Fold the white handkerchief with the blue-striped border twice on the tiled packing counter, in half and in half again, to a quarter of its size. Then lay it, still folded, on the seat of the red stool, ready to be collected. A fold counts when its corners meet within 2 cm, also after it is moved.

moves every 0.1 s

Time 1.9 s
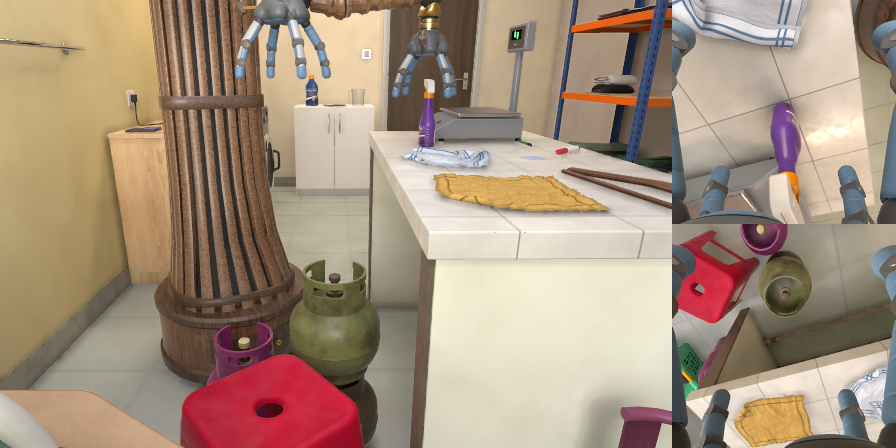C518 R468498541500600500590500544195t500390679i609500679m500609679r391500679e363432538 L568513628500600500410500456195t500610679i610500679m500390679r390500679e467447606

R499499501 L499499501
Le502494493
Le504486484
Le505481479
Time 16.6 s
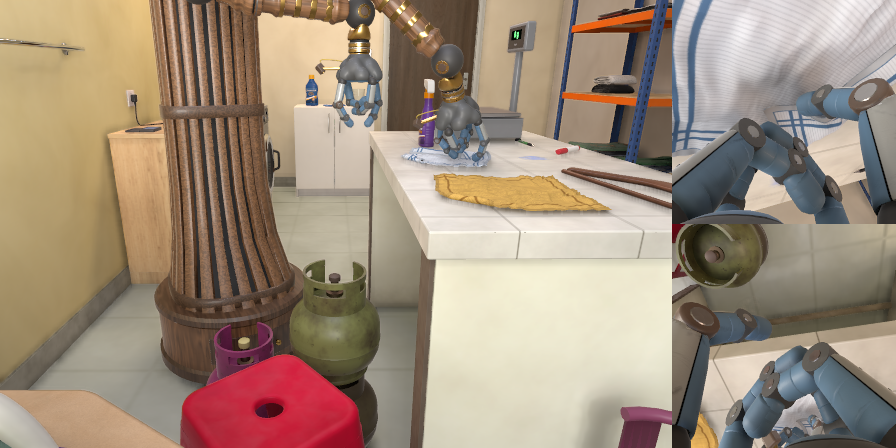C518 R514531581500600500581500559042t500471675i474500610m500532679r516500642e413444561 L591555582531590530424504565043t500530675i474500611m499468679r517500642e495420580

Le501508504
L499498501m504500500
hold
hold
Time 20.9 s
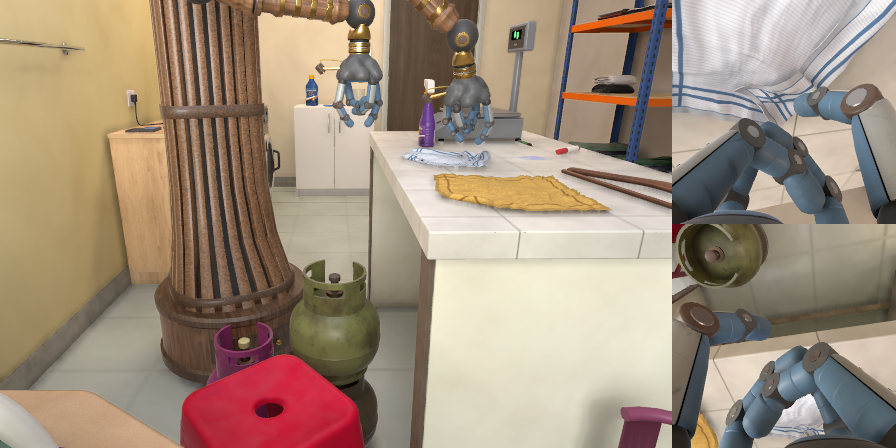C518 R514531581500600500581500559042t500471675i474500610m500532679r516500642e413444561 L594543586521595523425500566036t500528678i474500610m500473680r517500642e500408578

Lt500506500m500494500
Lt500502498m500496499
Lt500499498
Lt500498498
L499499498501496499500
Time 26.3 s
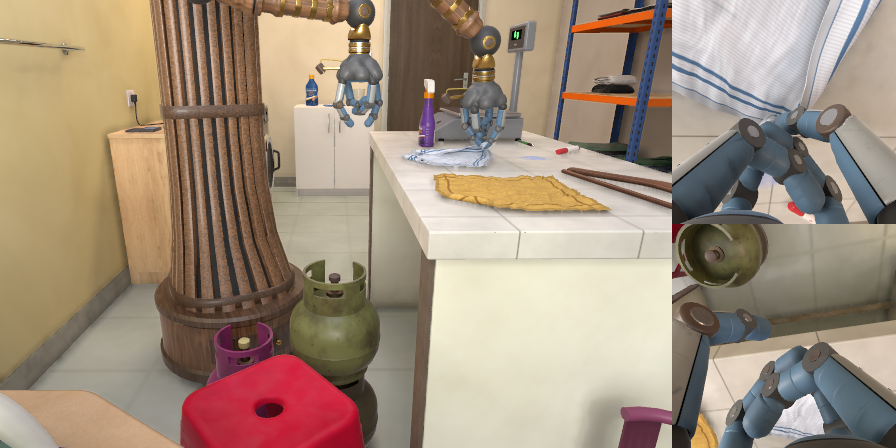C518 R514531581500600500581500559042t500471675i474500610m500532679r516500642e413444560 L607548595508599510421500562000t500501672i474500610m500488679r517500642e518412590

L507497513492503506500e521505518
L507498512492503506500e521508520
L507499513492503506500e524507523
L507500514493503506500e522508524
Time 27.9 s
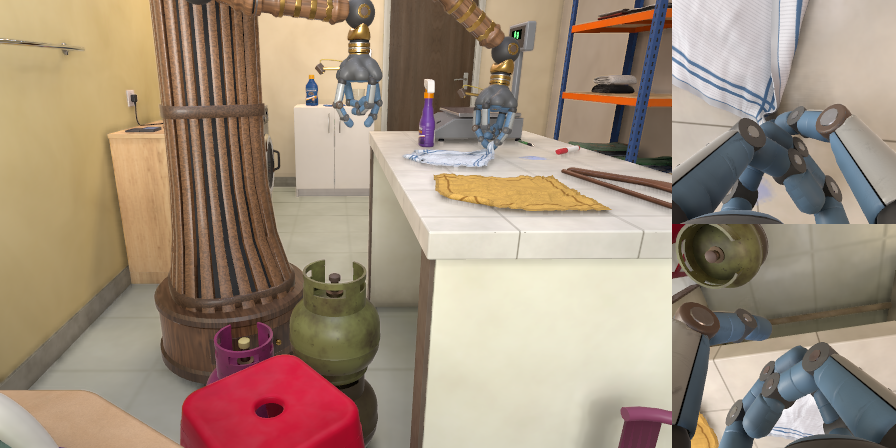C518 R514531581500600500581500559042t500471675i474500610m500532679r516500642e412444560 L615552607486598483429502570000t500501672i474500610m500488679r517500642e541420617

L502502507497502502500
L501501506497501502500
hold
hold
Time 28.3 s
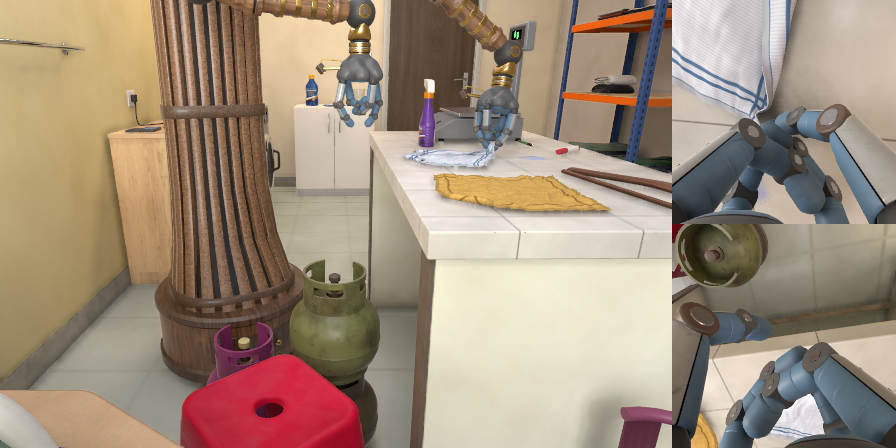C518 R514531581500600500581500559042t500471675i474500610m500532679r516500642e412444560 L617553609483596480430502571000t500501672i474500610m500488679r517500642e544422623

L497497500
Lt500502502m500506497
Lt500510503m500494501
Lt500510503
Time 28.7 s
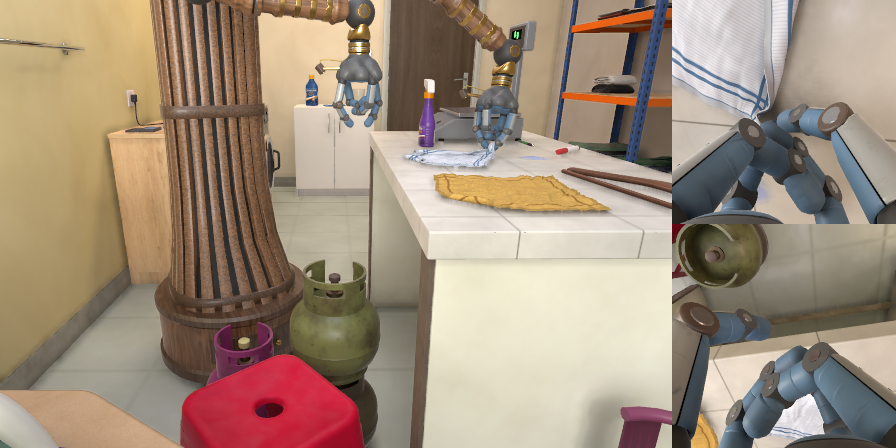C518 R514532581500600500581500559042t500471675i474500610m500532679r516500642e412444560 L616553608483597480430502571001t500507675i474500610m500486679r517500642e544422623

Lt500510503m500494501
Lt500510502m500494500
R498499500 Lt500510502m500494500
Lt500510502m500494500
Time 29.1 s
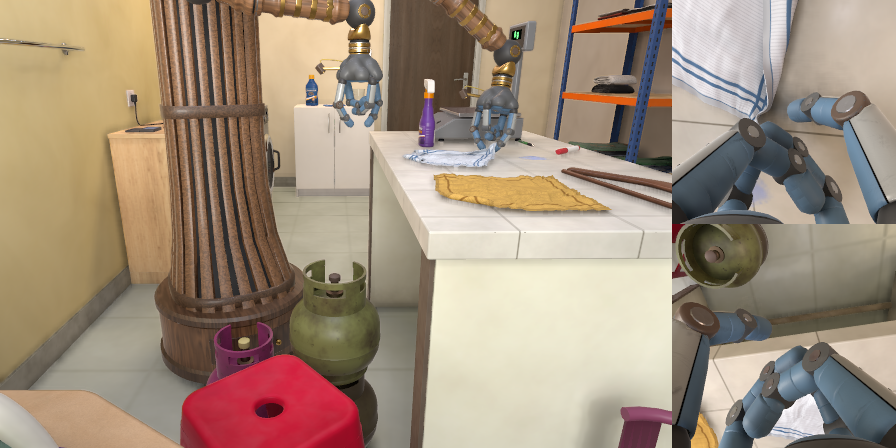C518 R514531581500600500581500559042t500471675i474500610m500532679r516500642e412444560 L616553609483596480430502571021t500520677i474500610m500479679r517500642e544422623

Lt500510501m500494500
Lt500510501m500494500
Lt500510501m500494500
Lt500505499m500494500
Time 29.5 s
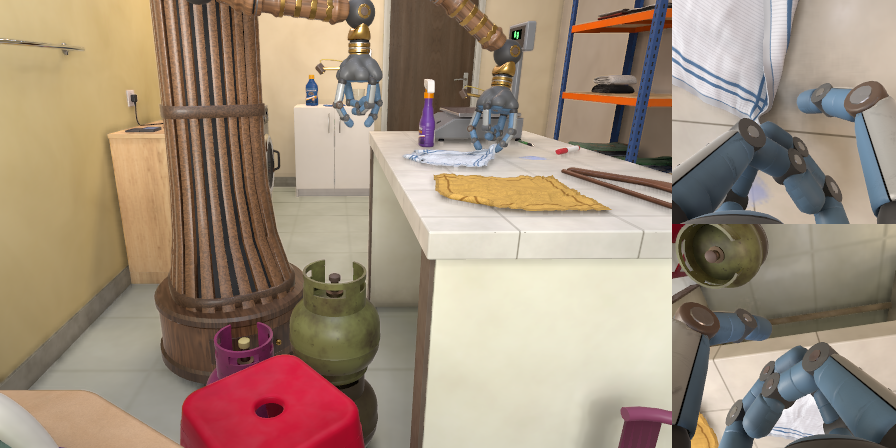C518 R514532581500600500581500559042t500471675i474500610m500532679r516500642e412444560 L616553609483596480430502571040t500532679i474500610m500472679r517500642e544422623

Lt500501498m500495500
Lt500498498
Lt500497497
Lt500498498
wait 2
L497498501
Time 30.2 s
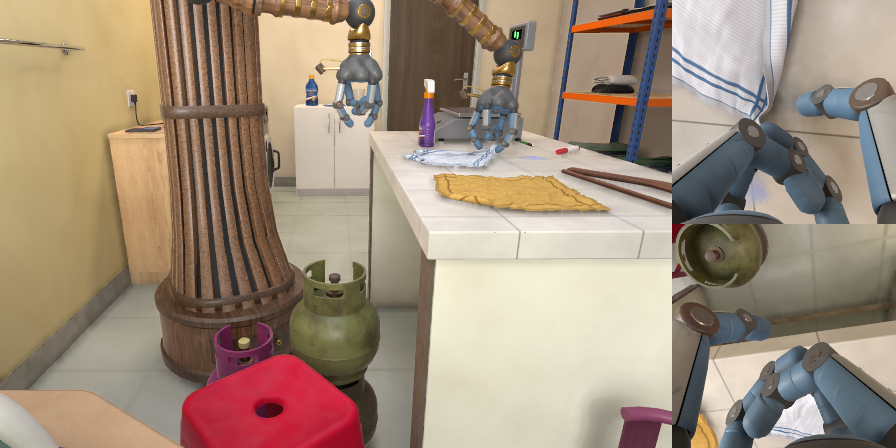C518 R514532581500600500581500559042t500471675i474500610m500532679r516500642e412444560 L616553609483596480430502571042t500530675i474500610m500468679r517500642e544422623

hold
hold
L498496501501499499500
L499487501502496499500
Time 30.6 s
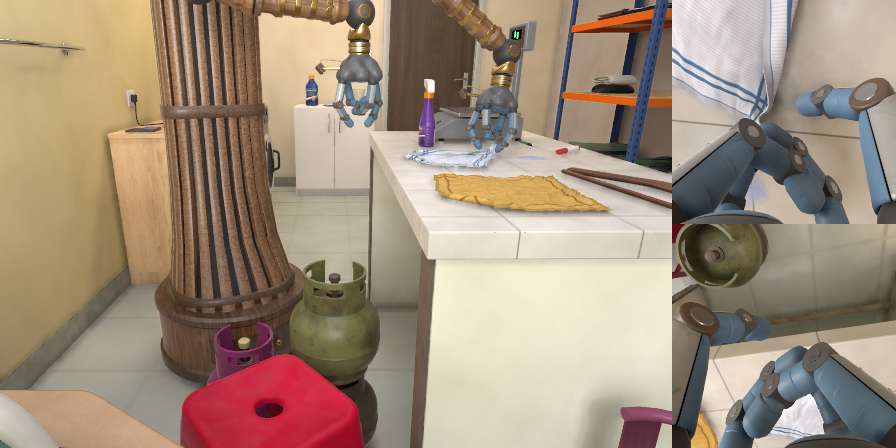C518 R514532581500600500581500559042t500471675i474500610m500532679r516500642e412444560 L616552609484597481429502570042t500530675i474500610m500468679r517500642e543421621

L500477501504493498500
L499477500505491497500
L497482499505490497500
L493489496505488496500e488490479
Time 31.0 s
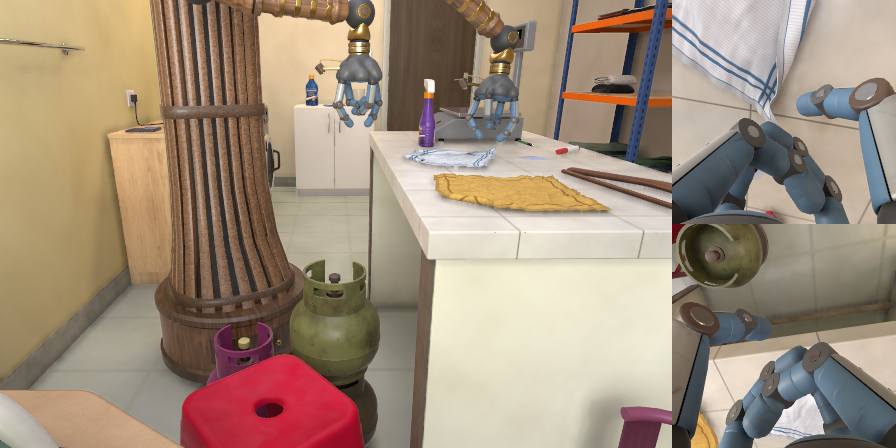C518 R514532581500600500581500559042t500471675i474500610m500532679r516500642e412444560 L616544608491598485419501559042t500530675i474500610m500468679r517500642e539414610

L489494491505487495500
L482497485506487495500
L478498480506488494500
L476500477505489494500e469500472
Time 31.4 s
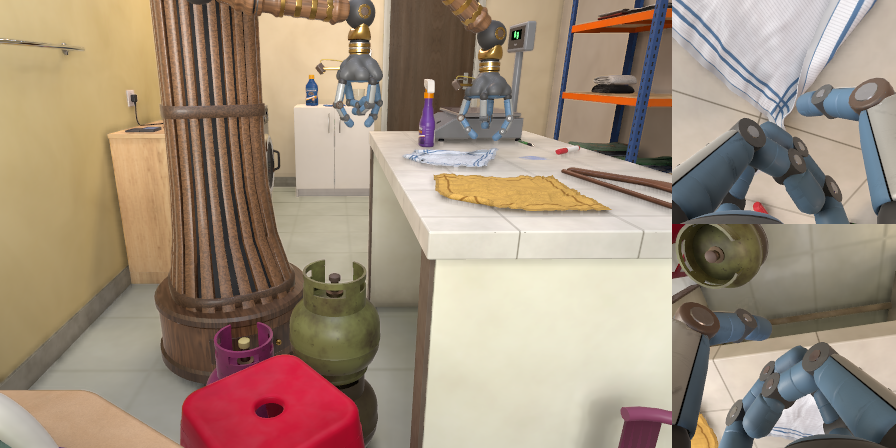C518 R514532581500600500581500559042t500471675i474500610m500532679r516500642e412444560 L611544602500600491411504545042t500530675i474500610m500468679r517500642e528409596

L477504478505489496500e473504480
L481512481504492497500e481513490
L486520487503495498500
L492520495
